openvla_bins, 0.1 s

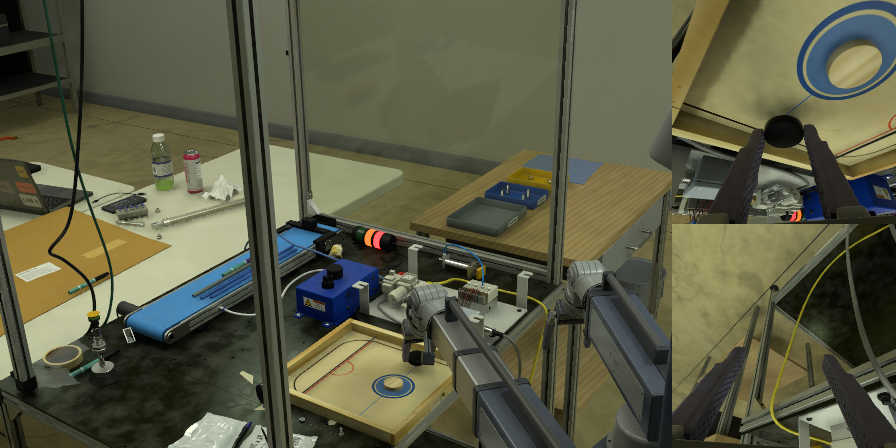R 507 262 1914, 3 66 75, -100 5 0, 80. L 174 282 1867, -2 56 83, -99 8 -8, 40. Camera 1032, -5 -92 -39

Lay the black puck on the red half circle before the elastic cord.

128 128 128 128 128 128 255 115 128 129 127 117 123 2
